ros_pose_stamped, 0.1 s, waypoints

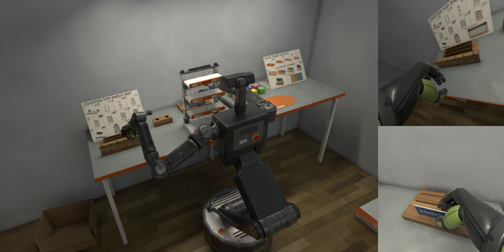R 758 -76 819, 8 63 -77, 100 -5 7, 22, tips 15 28 124, 21 65 125, 4 66 125, -13 66 121, -28 68 109. L 294 580 943, 9 3 -100, -86 -50 -9, 16, tips 15 -32 124, 23 -62 125, 6 -63 125, -10 -40 66, -22 -39 60. Base. Camera -1017 736 1798, 78 -32 -53, -42 -91 -7
right_pose: {position: {x: 0.7577, y: -0.0764, z: 0.8187}, orientation: {x: -0.673, y: -0.657, z: -0.266, w: 0.210}}
right_gripper: {position: 0.0221}
right_thumb: {thumb_x: 0.0149, thumb_y: 0.0283, thumb_z: 0.1241}
right_index: {index_x: 0.0207, index_y: 0.0654, index_z: 0.1254}
right_middle: {middle_x: 0.0040, middle_y: 0.0655, middle_z: 0.1254}
right_ring: {ring_x: -0.0127, ring_y: 0.0656, ring_z: 0.1214}
right_little: {little_x: -0.0276, little_y: 0.0681, little_z: 0.1092}
left_pose: {position: {x: 0.2937, y: 0.5798, z: 0.9427}, orientation: {x: -0.867, y: 0.497, z: -0.030, w: 0.035}}
left_gripper: {position: 0.0157}
left_thumb: {thumb_x: 0.0153, thumb_y: -0.0317, thumb_z: 0.1241}
left_index: {index_x: 0.0233, index_y: -0.0623, index_z: 0.1255}
left_middle: {middle_x: 0.0061, middle_y: -0.0626, middle_z: 0.1254}
left_ring: {ring_x: -0.0099, ring_y: -0.0400, ring_z: 0.0662}
left_little: {little_x: -0.0216, little_y: -0.0393, little_z: 0.0596}
base: {forward: 0.0000, left: 0.0000, turn_left: 0.000}

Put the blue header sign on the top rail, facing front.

right_pose: {position: {x: 0.7573, y: -0.0766, z: 0.8129}, orientation: {x: -0.673, y: -0.657, z: -0.267, w: 0.210}}
right_gripper: {position: 0.0208}
right_thumb: {thumb_x: 0.0150, thumb_y: 0.0304, thumb_z: 0.1241}
right_index: {index_x: 0.0206, index_y: 0.0630, index_z: 0.1254}
right_middle: {middle_x: 0.0040, middle_y: 0.0630, middle_z: 0.1255}
right_ring: {ring_x: -0.0127, ring_y: 0.0631, ring_z: 0.1214}
right_little: {little_x: -0.0275, little_y: 0.0655, little_z: 0.1092}
left_pose: {position: {x: 0.2934, y: 0.5796, z: 0.9418}, orientation: {x: -0.867, y: 0.497, z: -0.029, w: 0.035}}
left_gripper: {position: 0.0158}
left_thumb: {thumb_x: 0.0152, thumb_y: -0.0318, thumb_z: 0.1242}
left_index: {index_x: 0.0231, index_y: -0.0616, index_z: 0.1256}
left_middle: {middle_x: 0.0060, middle_y: -0.0617, middle_z: 0.1254}
left_ring: {ring_x: -0.0100, ring_y: -0.0404, ring_z: 0.0648}
left_little: {little_x: -0.0211, little_y: -0.0395, little_z: 0.0590}
base: {forward: 0.0007, left: 0.0003, turn_left: -0.001}
